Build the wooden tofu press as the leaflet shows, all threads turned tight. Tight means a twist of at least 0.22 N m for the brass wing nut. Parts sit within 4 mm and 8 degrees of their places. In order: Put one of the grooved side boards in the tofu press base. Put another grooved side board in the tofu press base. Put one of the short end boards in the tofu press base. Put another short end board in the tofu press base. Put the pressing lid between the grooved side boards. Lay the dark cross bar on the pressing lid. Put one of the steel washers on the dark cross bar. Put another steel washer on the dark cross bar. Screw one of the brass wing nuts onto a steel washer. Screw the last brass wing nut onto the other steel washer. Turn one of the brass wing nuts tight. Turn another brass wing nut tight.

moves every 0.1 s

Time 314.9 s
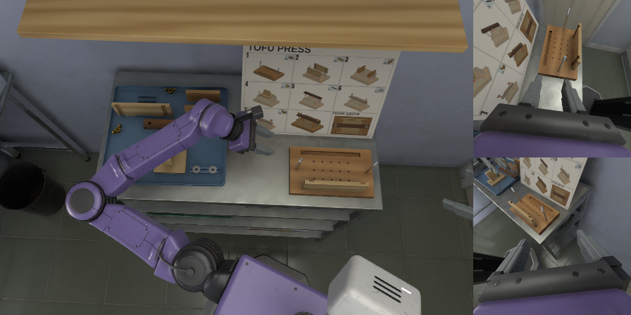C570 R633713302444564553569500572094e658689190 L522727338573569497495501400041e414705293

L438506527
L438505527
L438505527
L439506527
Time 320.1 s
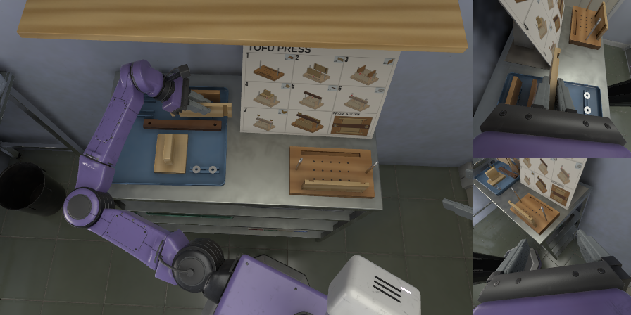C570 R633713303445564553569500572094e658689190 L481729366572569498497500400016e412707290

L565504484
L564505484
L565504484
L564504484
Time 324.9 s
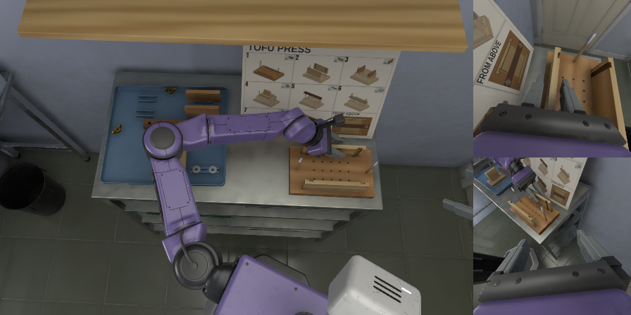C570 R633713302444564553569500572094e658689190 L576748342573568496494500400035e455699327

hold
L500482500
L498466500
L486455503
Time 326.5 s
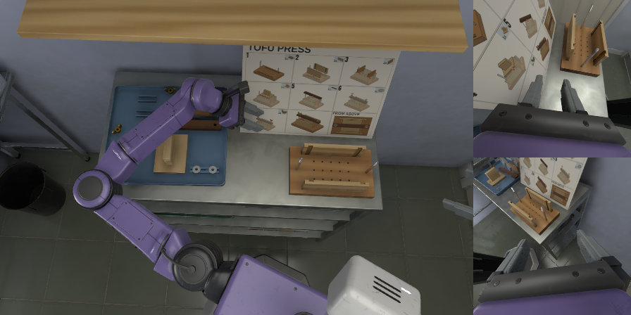C570 R633713302444564553569500572094e658689190 L513733359575566497496500400039e417704299

L437505522
L437505525500499499500
L439505528
L443507531
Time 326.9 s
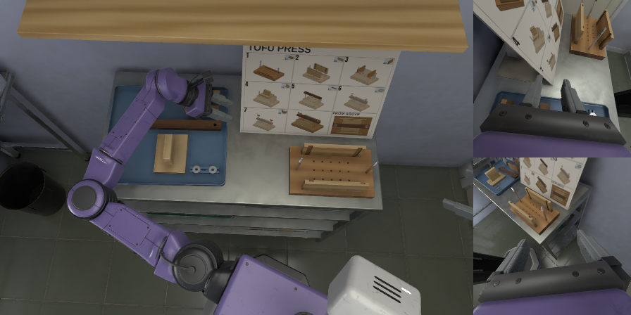C570 R633713302444564553569500572094e658689190 L491735368576565498497500400039e414706293

L448509532
L460517527499500500500
L472522520
L485519511
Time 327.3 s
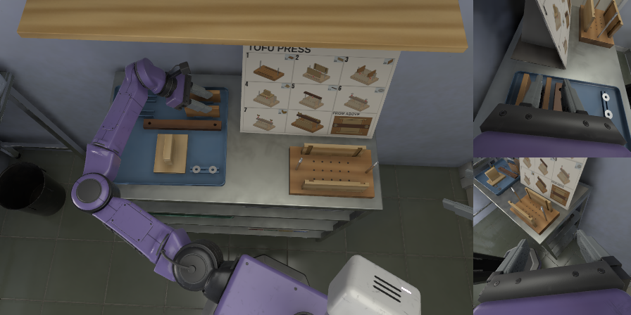C570 R633713303445564553569500572094e658689190 L478741377576564497497499400039e416705297

hold
hold
hold
hold
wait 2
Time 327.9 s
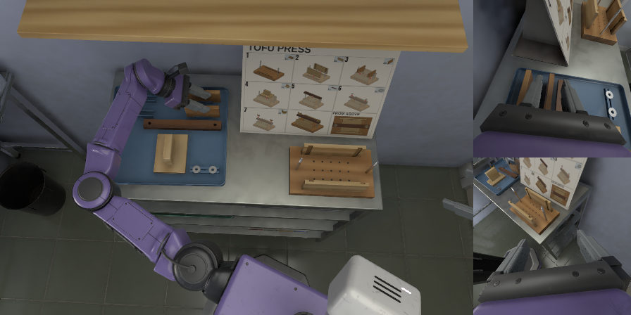C570 R633713302445564553569500572094e658689190 L477742378576565497497500400039e417705297

L501511500
L501521500
L501529500500499500500
L500528500
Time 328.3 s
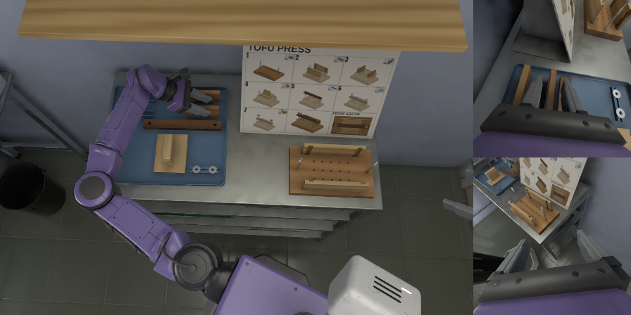C570 R633713302445564553569500572094e658689190 L477749378576565498497500400039e417705298

L500519500
hold
hold
hold
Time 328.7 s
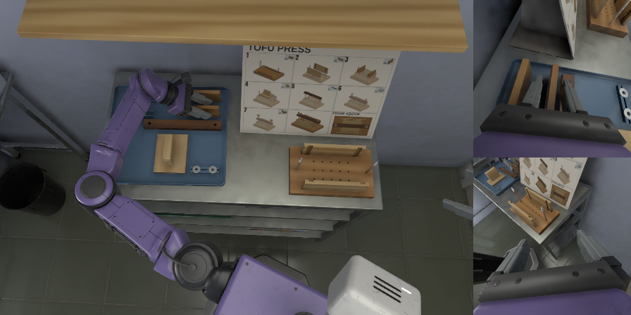C570 R633713302445564553569500572094e658689190 L477753378576565498498500400039e417706298

L500500499500500500462
hold
L500500500
hold
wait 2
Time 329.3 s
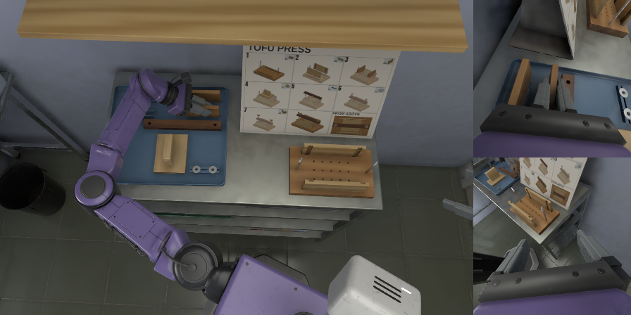C570 R633713302444564553569500572094e658689190 L477753378576565498498500400015e417706298

L502484498
L505468495500498500500
L514458484500493500500
L524459473500488500500
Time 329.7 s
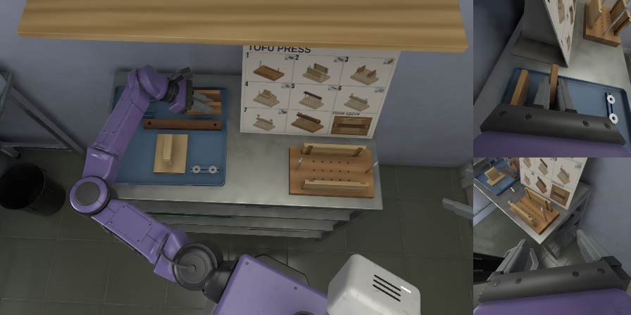C570 R633713303444564553569500572094e658689190 L479744376576565500501500400015e415706295

L533466463500484500500e481507462
L539474459500482500500e483506461
L544480461500480500500e488505468
L549483465500479499500e493503479
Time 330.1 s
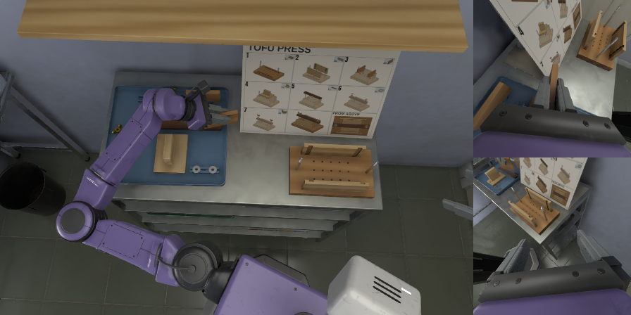C570 R633713302444564553569500572094e658689190 L494733361573566520526501403015e409708282

L553482470500478499500
L555483473499478499500
L557483477499478500500
L557483480499478500500
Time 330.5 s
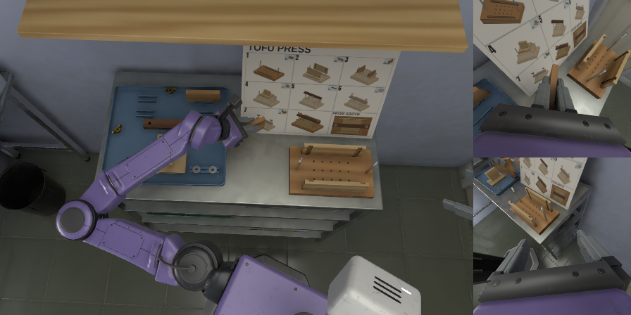C570 R633713302445564553569500572094e658689190 L514727351565566539551500414015e409707283

L558483483500478499500
L558483484500477499500
L558482486501477499500
L558481487501477499500e564471568
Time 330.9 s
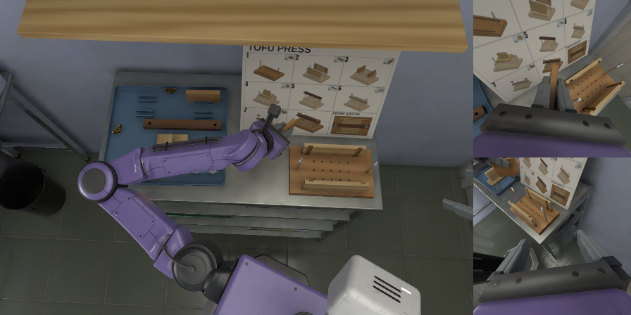C570 R633713302445564553569500572094e658689190 L535721346552566555573500431015e421700304

L558482487501477499500e577467562
L559482487500477499500e587464552
L559482486500478499500
L558483486500478500500
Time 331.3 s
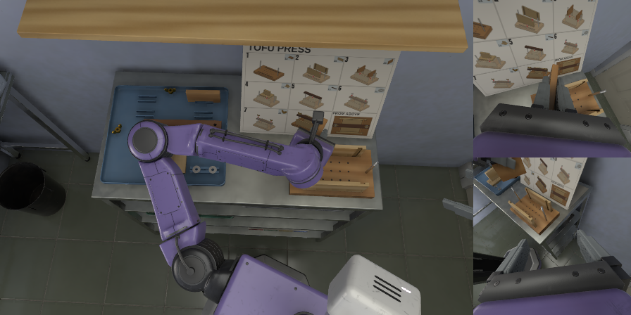C570 R633713303445564553569500572094e658689190 L556715341535565567589500454015e451687323

L558484485501479500500
L557487485501479500500
L555494485500480500500
L551503486500481500500
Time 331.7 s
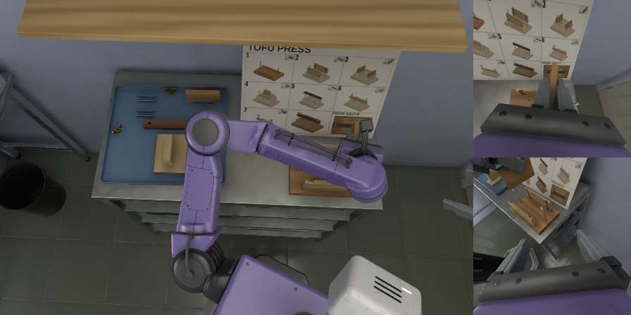C570 R633713302445564553569500572094e658689190 L576711336515565574598500480015e485674323

L543517488500484500500
L533529491500488500500
L520538494500493500500
L510538497500497500500
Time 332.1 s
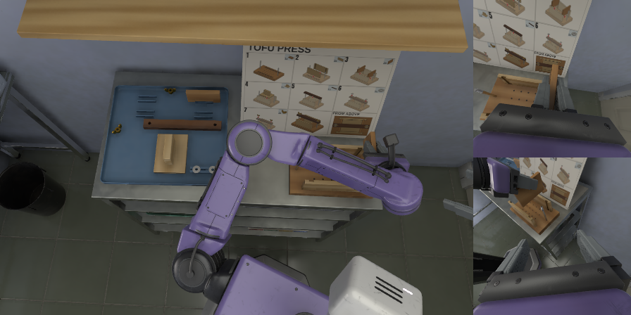C570 R633713302445564553569500572094e658689190 L588721333504565576600500495015e505675318

L503527499
hold
L500503499
L500500499
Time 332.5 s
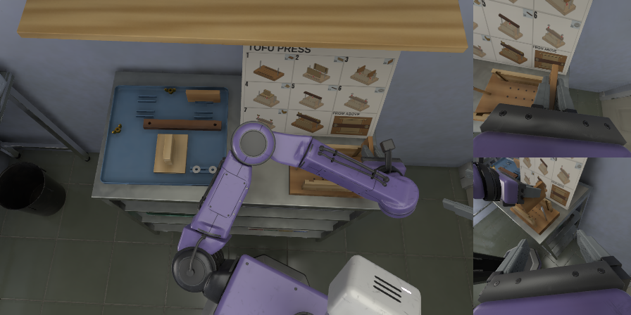C570 R633713302444564553569500572094e658689190 L588726333504565576600500495015e507678318

hold
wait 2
L501506500500500499500
L501512500
L501516500
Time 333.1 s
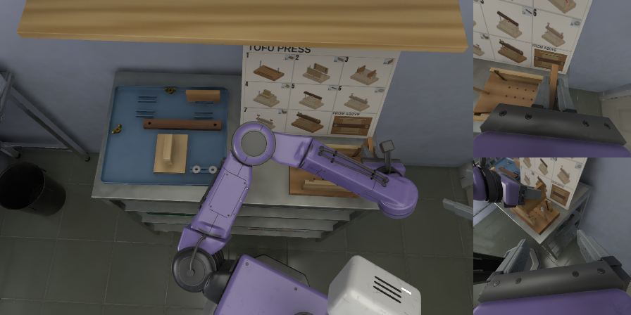C570 R633713302444564553569500572094e658689190 L588728333504565576600500495015e508679319

L501515500
L500512500
L500509500
L499506500
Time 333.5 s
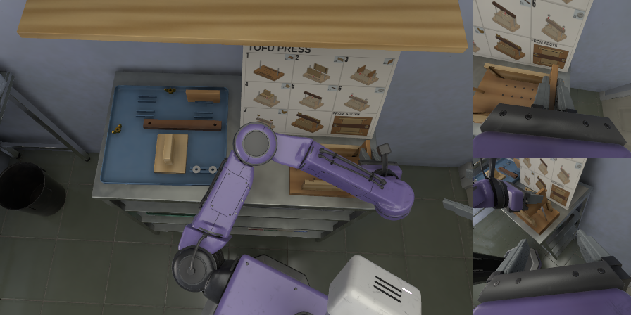C570 R633713302444564553569500572094e658689190 L589732333504565576600499495015e508682319

L498503500
hold
L498500500
L499502500
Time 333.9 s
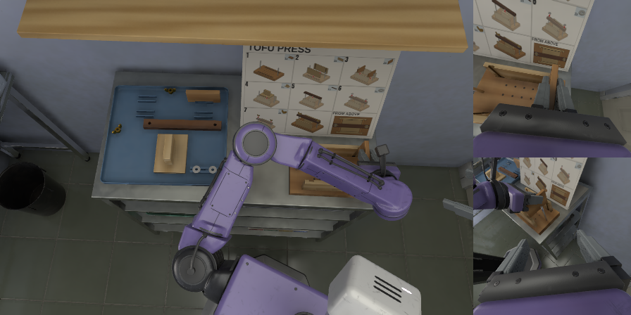C570 R633713302444564553569500572094e658689190 L588733333504565576600499495015e508682320

L500505500
hold
hold
hold
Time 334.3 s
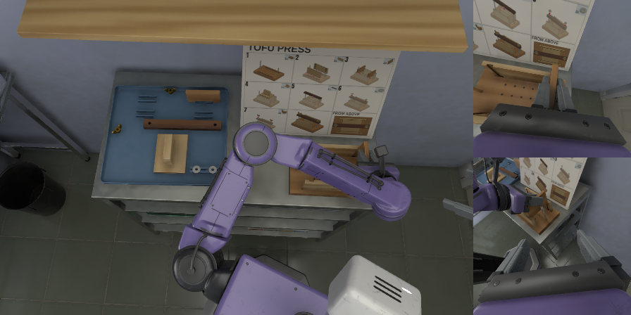C570 R633713302444564553569500572094e658689190 L588735333504565576600499495015e508683320

hold
hold
L500500500
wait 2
L500508500
L500517500
L500524500
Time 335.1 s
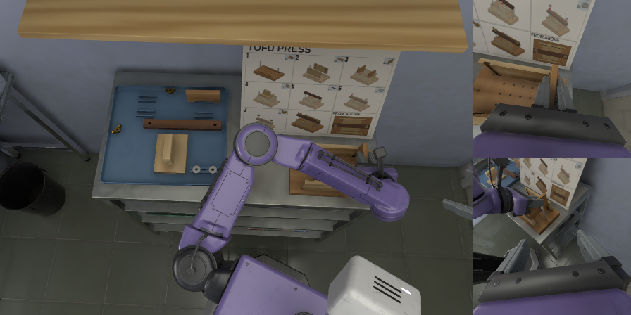C570 R633713302445564553569500572094e658689190 L588738333504565576600499495015e509684320

L500525500
L500524500
L499522500
L499515500
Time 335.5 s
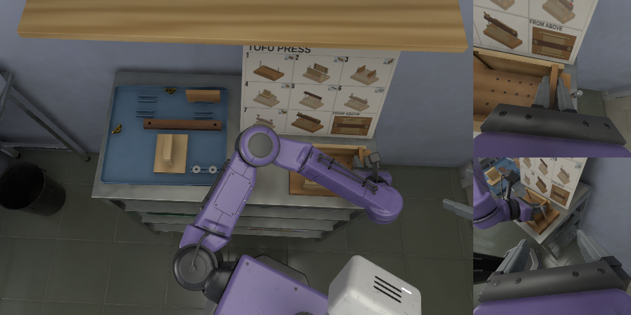C570 R633713302445564553569500572094e658689190 L588747333504565576600500495015e510689321

L500507500
hold
hold
hold
L500502500500500500510
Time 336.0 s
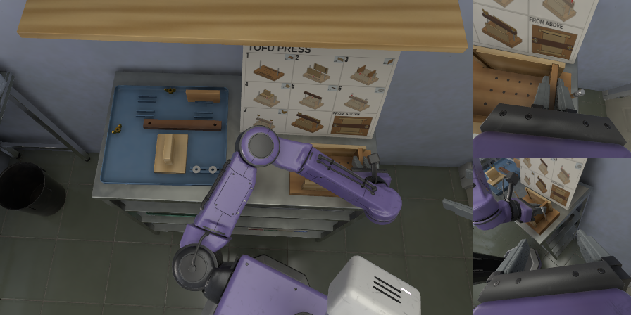C570 R633713302445564553569500572094e658689190 L588748333504565576600499495015e510690321

L500502500500500500506
hold
hold
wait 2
L499483500
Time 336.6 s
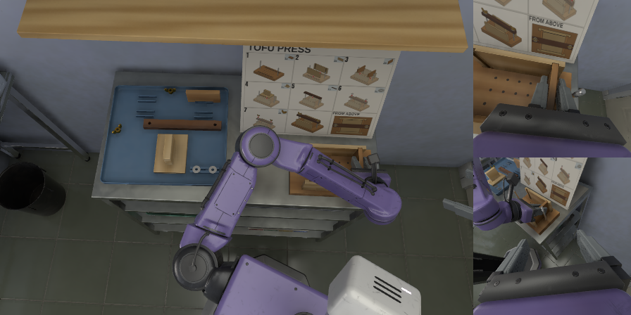C570 R633713302445564553569500572094e658689190 L588748333504565576600499495021e510690321

L498466501
L493452502500502500500
L484451504500506500500
L468461509500511500500
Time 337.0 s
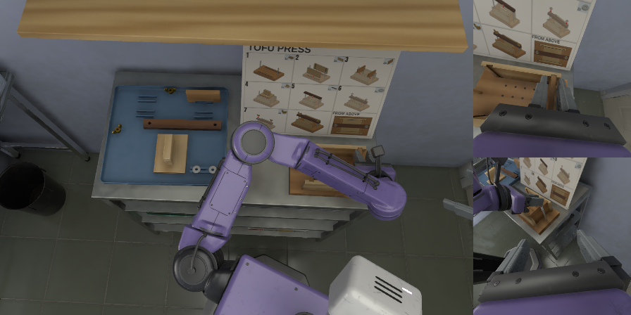C570 R633713302444564553569500572094e658689190 L587736334506565576600500493021e505682321

L454474513500516500500
L444487516500519500500
L441494516500520500517
L441498515500520501500
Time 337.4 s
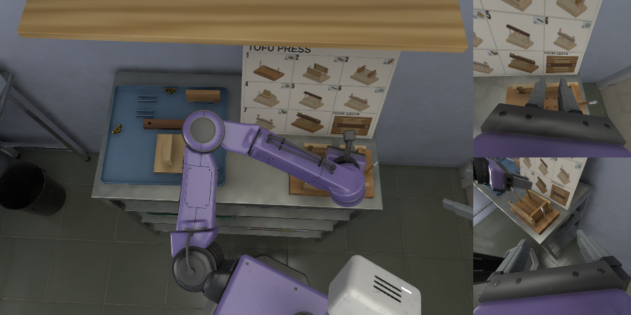C570 R633713303444564553569500572094e658689190 L568727339523565573595499470038e477682327

L442499515500520501500
L443499516500520501500
L443499518500520500500
L443499520500520500500
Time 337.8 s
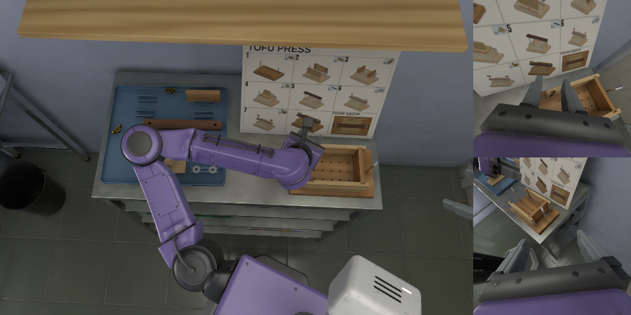C570 R633713302444564553569500572094e658689190 L548727345540565564585500447038e442692320

L443499522499520500500
L444499524499521501500
L446499527500521500500
L447498529500521500500
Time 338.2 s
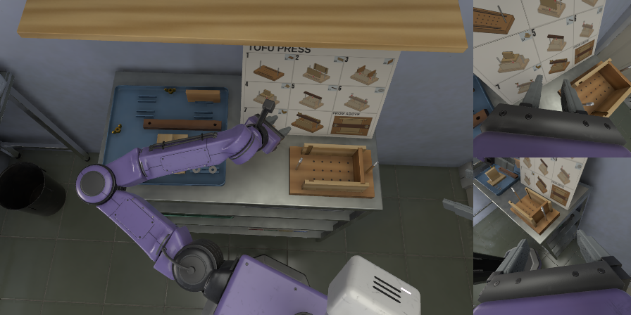C570 R633713302444564553569500572094e658689190 L527726353555566551568500427038e418702300

L448498531500521500500
L449498533500522500500
L451498534500522500500
L453498536500522500500
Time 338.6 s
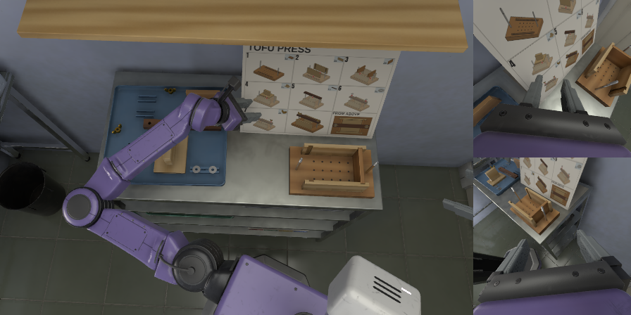C570 R633713302444564553569500572094e658689190 L509726365567566535547500412038e412706290

L454499537500522500500
L456500538501522500500
L457502537501521500500
L458507536501519500500
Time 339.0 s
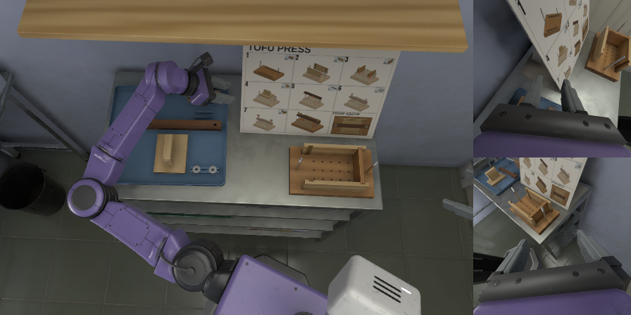C570 R633713302445564553569500572094e658689190 L492726379574566516521499402038e416704296

L461513533501518501500
L467522528501515501500
L474530523500512501500e522499527
L482537515500508501500e516506518
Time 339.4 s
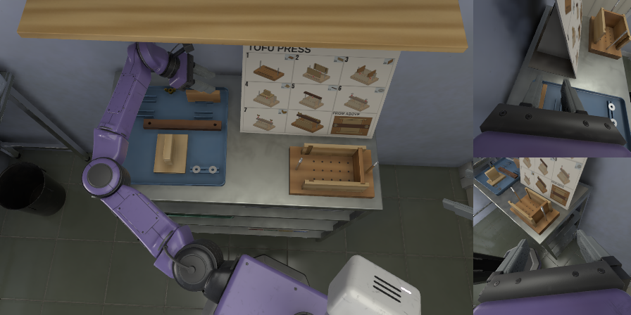C570 R633713302445564553569500572094e658689190 L480732389575566501501500400038e424701306

L490536509e511507512
L495525503
hold
L499503500
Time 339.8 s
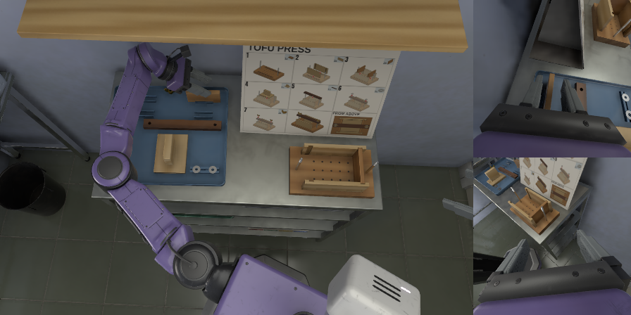C570 R633713303445564553569500572094e658689190 L477742392575566498498500400038e426703309

hold
L500500500500500500500
hold
hold
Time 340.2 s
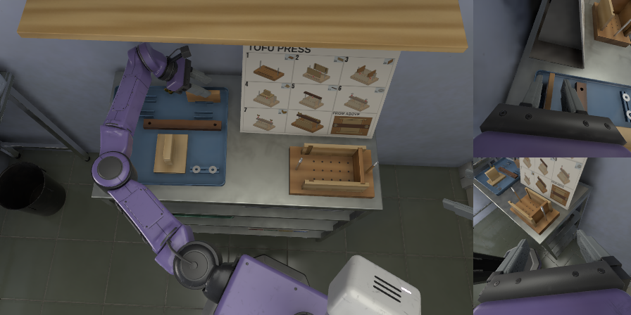C570 R633713302445564553569500572094e658689190 L477742391575566498498500400038e426703309

hold
hold
L501510500
L501520501500501500500
L500528500
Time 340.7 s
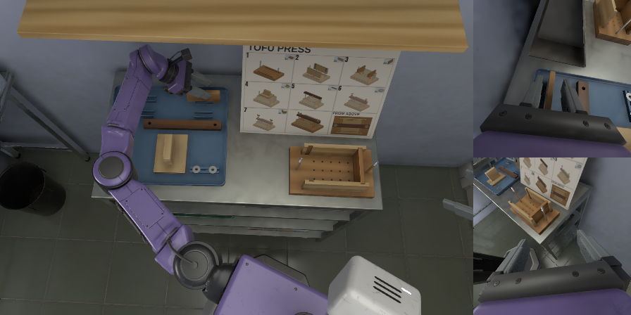C570 R633713302445564553569500572094e658689190 L477746392575566497497500400038e426704310

L500527501
L500519500
hold
hold
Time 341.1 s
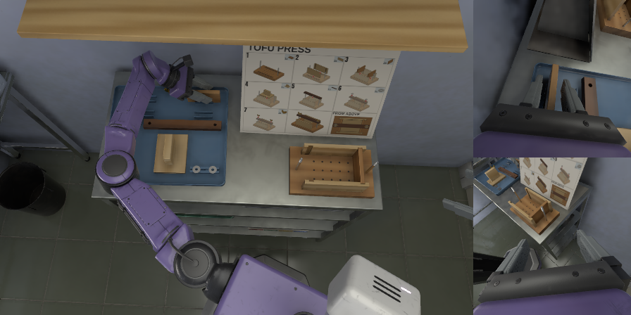C570 R633713302445564553569500572094e658689190 L477752392575566497497500400038e427705310

hold
L500500500500500500462
hold
hold
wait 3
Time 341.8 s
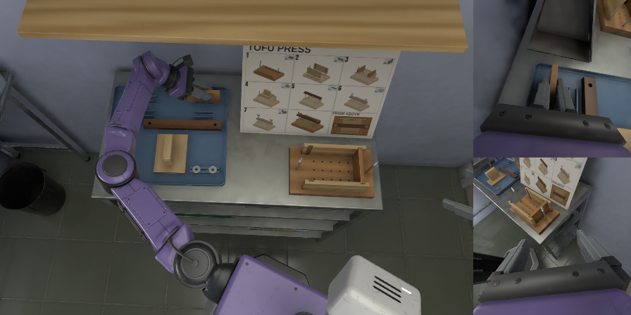C570 R633713302445564553569500572094e658689190 L477752392575566497497500400015e427705310

L500483499
L501466497500498500500
L505450491501494500500
L510447483501489500500
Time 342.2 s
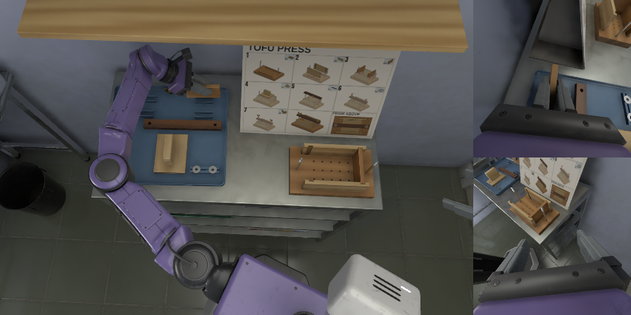C570 R633713303444564553569500572094e658689190 L478741390575566501501500400015e425703308

L514454475500484500500
L517464469500480500500
L518476466499478499500
L520482466500478499500
